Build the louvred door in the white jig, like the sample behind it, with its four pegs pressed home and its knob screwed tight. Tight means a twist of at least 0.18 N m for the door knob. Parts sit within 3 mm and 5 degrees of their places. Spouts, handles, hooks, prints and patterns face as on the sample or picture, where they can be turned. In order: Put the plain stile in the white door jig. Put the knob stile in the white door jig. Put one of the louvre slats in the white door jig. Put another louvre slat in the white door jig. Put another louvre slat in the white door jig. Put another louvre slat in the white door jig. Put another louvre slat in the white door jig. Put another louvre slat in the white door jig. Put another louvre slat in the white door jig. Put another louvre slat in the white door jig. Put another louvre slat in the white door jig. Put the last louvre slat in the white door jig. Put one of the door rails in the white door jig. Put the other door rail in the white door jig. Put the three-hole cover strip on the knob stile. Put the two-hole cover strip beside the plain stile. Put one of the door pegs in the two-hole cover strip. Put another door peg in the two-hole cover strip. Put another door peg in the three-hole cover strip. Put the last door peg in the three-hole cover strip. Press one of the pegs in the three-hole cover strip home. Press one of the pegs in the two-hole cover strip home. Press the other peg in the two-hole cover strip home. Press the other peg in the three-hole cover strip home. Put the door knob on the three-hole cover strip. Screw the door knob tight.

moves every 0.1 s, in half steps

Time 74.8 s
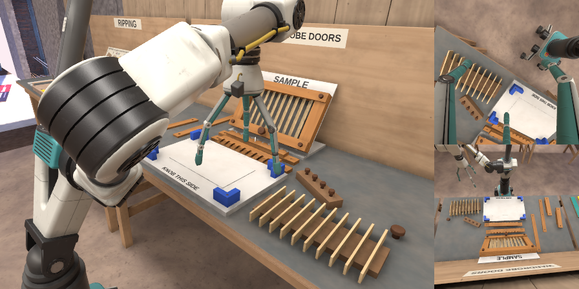C525 R507577393500600500427500568175t500404700i583548700m417548700e463528318

R496498501
R496494499
R495484497e499488496
R495472497502500498500e493472495
R493458495e491454494
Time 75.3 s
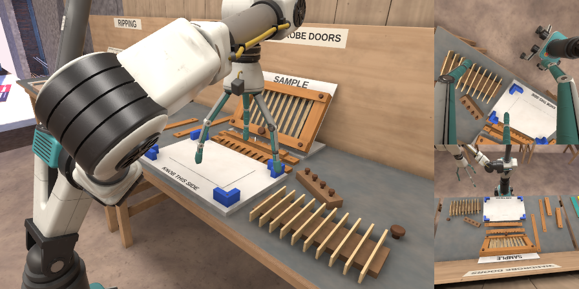C525 R507576393500600500427500568175t500404700i583548700m417548700e462526317

R491446498e491440496
R494434499e491432498
R496430499e494428499
R496434499e496430499
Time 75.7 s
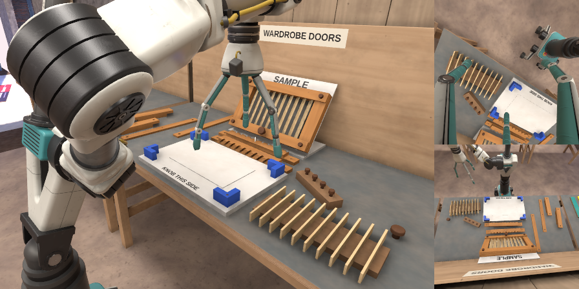C525 R506566392501600500427500568175t500404700i583548700m417548700e460515317

R496440499e497434496
R498442500e497436496
R498446500e499438496
R498444500e499436496
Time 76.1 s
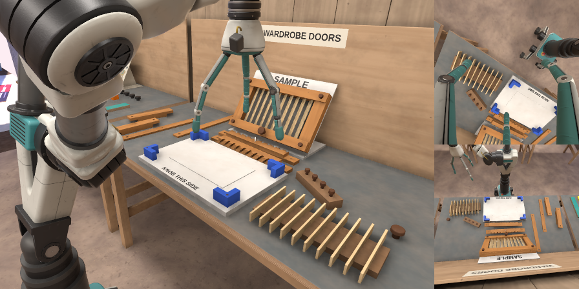C525 R506557392501600500427500568175t500404700i583548700m417548700e459503317

R498442500e499434496
R498440500e498432498
R498444502e500436498
R496444503e500438498
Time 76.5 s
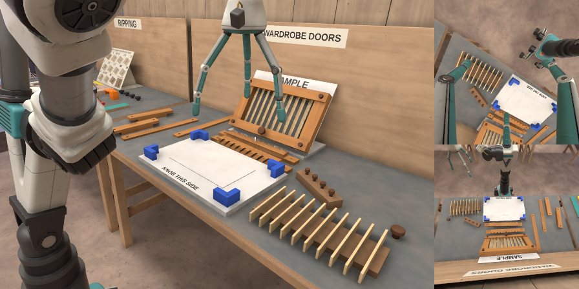C525 R506549392501600500427500568175t500404700i583548700m417548700e458492317

R496448503e502440498
R498442502e500438500
R498444502e500438500
R498444502e500438500
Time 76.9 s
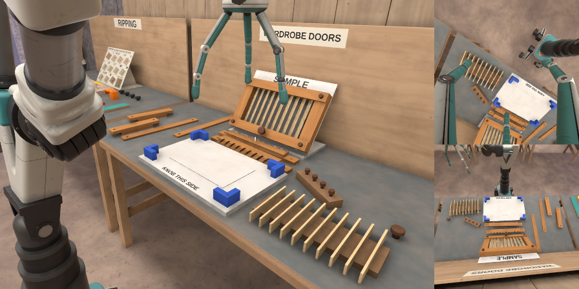C525 R506539392500600500427500568175t500404700i583548700m417548700e457481318

R498444502e500438500
R498446500e500438500
R498444502500500500500e500438502
R498446502e500438502
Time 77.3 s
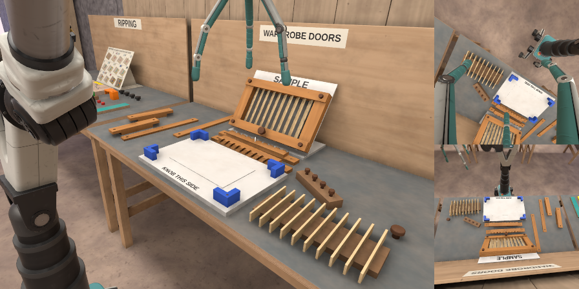C525 R506531392500600500427500568175t500404700i583548700m417548700e456470318

R498452502e502440502
R498464502500500500500e502450500
R498478502e504468501
hold
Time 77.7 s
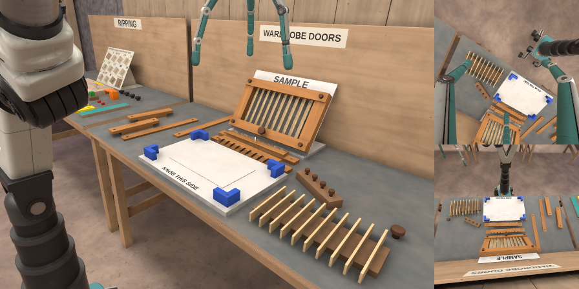C525 R507524393500600500427500568175t500404700i583548700m417548700e456461319

R498494502500500500500
hold
hold
R496496499 B502500502
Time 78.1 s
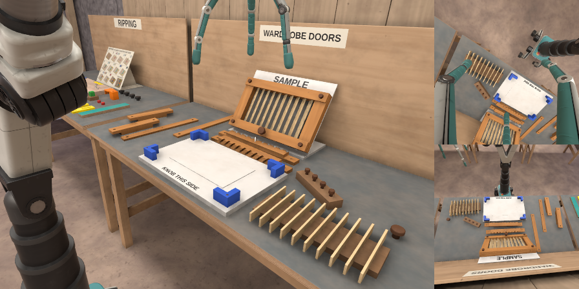C525 R507524393500600500427500568175t500404700i583548700m417548700e456460319

B510498512
B525496529
B538495546
B545495553
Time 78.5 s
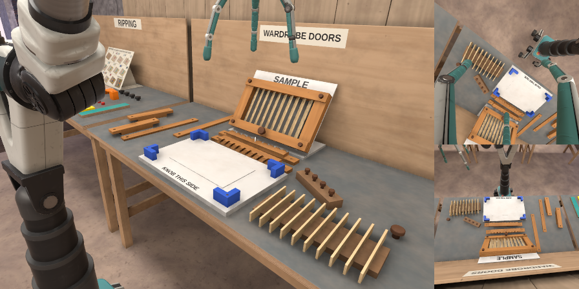C525 R511523404500600501423500564175t500404700i583548700m417548700e469460331

B542495550
B533496538
B517498521
hold
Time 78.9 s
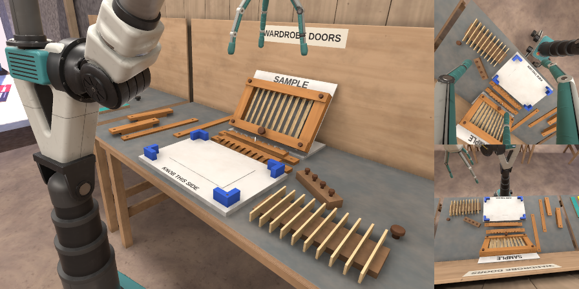C525 R523524434499600499415500553175t500404700i583548700m417548700e486460352

hold
hold
hold
hold
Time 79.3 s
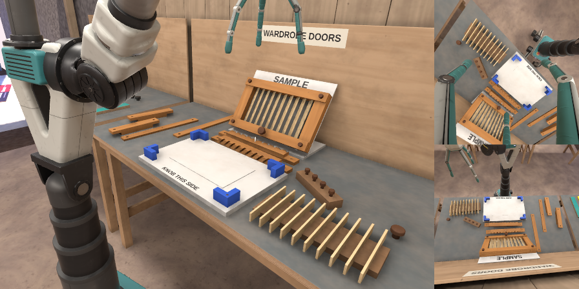C525 R522524434500600500415500553175t500404700i583548700m417548700e486460352

hold
hold
hold
hold
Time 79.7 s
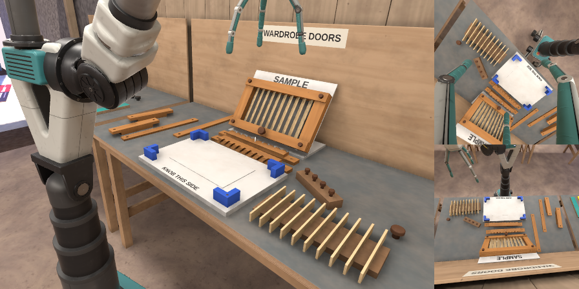C525 R522524433500600500415500553175t500404700i583548700m417548700e486460351

hold
R499498496
R507502492502500502500
R516506487507500503500
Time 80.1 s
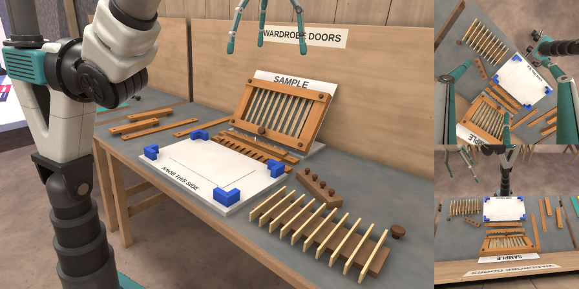C525 R523524433499600501415499553175t500404700i583548700m417548700e487461351

R524512479509502504500
R533518473511502504500
R540526467513502505500
R548536466516500507500
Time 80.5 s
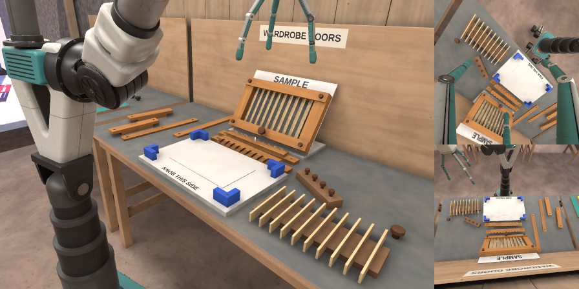C525 R529528429496600507416493554175t500404700i583548700m417548700e490466346

R553548462518500508500e546584446
R558562463519498510500e552598446
R559576469521496512500e557610451
R557590480521492514500e559618459
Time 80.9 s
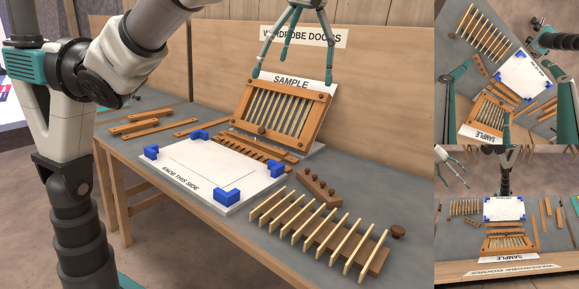C525 R537536425491598517416483552175t500404700i583548700m417548700e497480337

R554602493521490514500e563626470
R547614509519486512500e568634484
R538626527519482512500e571640499
R528632547517478513500e572642514
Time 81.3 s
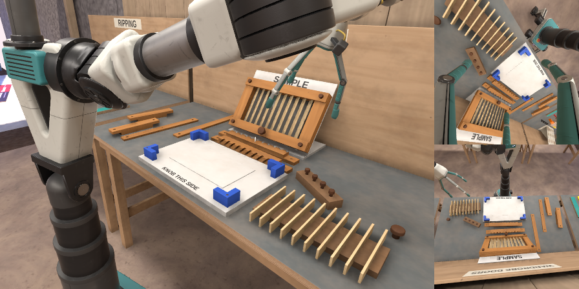C525 R546557426480594528414469541175t500404700i583548700m417548700e508501334

R516636568517472511500e575638536
R504636589514468509500e575634554
R490634608513464505500e577628576
R479628625511460504500
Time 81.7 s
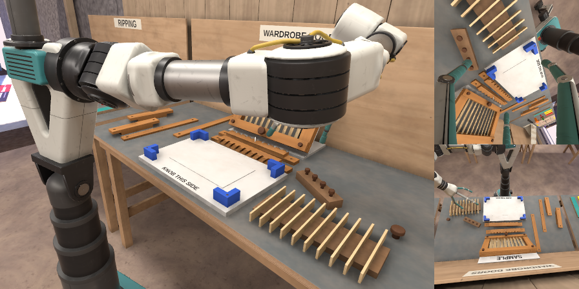C525 R546579441469590532411461523175t500404700i583548700m417548700e520524341

R466618640508456500500
R455608648505454497500e563582628
R446596652505452493500e555566636
R440582651501450487500e546546642
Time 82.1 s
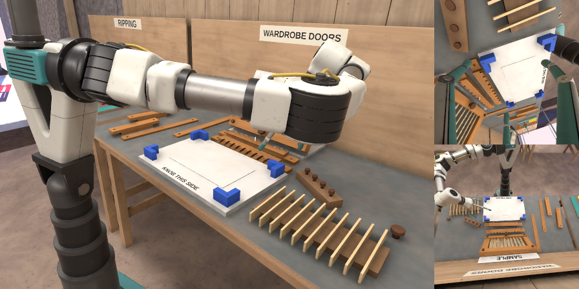C525 R539597464462589525408461497175t500404700i583548700m417548700e530539361

R436568646501448484500e539526647
R436556642499448478500e529512649
R440542633499450476500e520498647
R444532622498452472500e512482638
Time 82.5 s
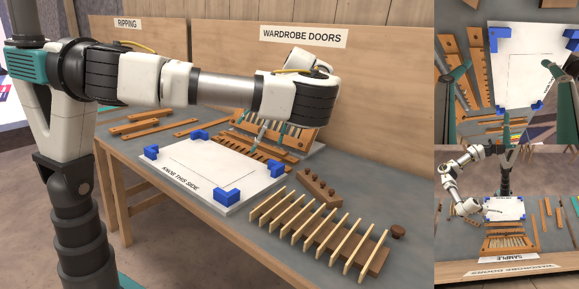C525 R529607486466593514409471470175t500404700i583548700m417548700e536542386

R449522611496454470500e505472630
R457514599496456470500e497468625
R465506589496458470500e491462614
R471500577496462470500e487458603
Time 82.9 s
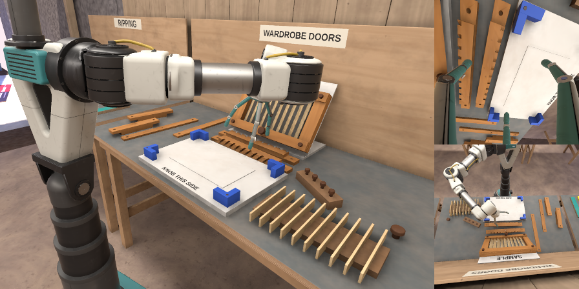C525 R523610502479598505416485448175t500404700i583548700m417548700e536537407

R479496566498468470500e485458587
R483492557498472472500e484460573
R489490545497476476500e484464561
R493488536498480480500e486472550
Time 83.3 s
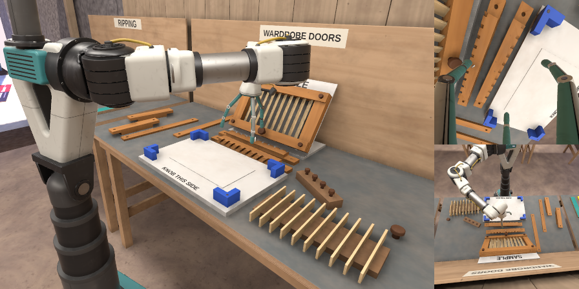C525 R522610511494600501424496436175t500404700i583548700m417548700e533530420

R496490527499486484500e488476539
R496492519500490488500
hold
hold
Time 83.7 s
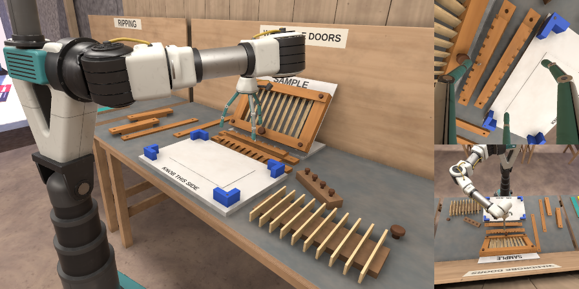C525 R522609514500600500427500431175t500404700i583548700m417548700e531526426

hold
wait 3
R496496499
R494494499
hold
